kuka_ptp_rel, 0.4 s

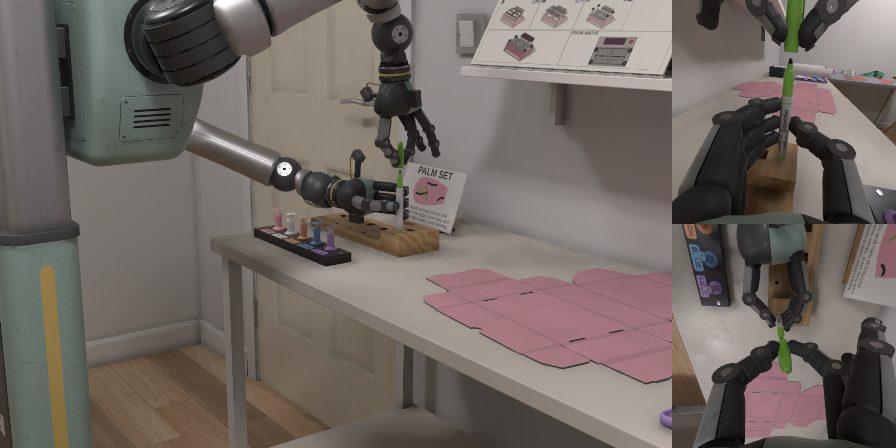R joints 116 14 -115 90 -69 20 157, 579 -52 189, 10 1 -100, 98 15 10, 5, tips 0 -12 144, 23 89 140, 0 10 145, -23 78 145. L joints 49 36 -80 81 -4 39 142, 578 -45 96, 14 -99 1, -99 -14 0, 6, tips 0 13 144, 23 -11 146, 0 -11 146, -23 -11 146. Torso joints 688. Base. Camera -445 -1340 448, 55 80 -23, 83 -56 -1

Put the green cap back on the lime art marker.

R: PTP_REL {A1 -2.69, A2 -0.19, A3 -1.41, A4 0.14, A5 2.19, A6 -2.66, A7 0.51}
R: GRIP(0.0)
L: PTP_REL {A1 0.00, A2 0.04, A3 0.01, A4 0.07, A5 0.00, A6 -0.02, A7 0.00}
L: GRIP(0.0)
